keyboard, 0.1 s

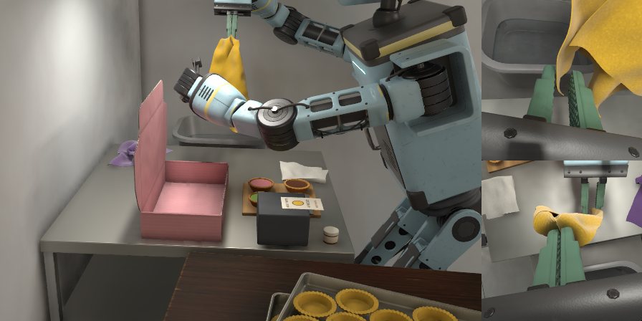R -22 218 1654, -2 87 -50, -100 -1 3, 1. L -76 408 1609, 23 42 88, 97 1 -26, 15. Base. Camera 580, 1 35 94, 100 -3 0

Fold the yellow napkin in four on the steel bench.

R> x1 L> x1
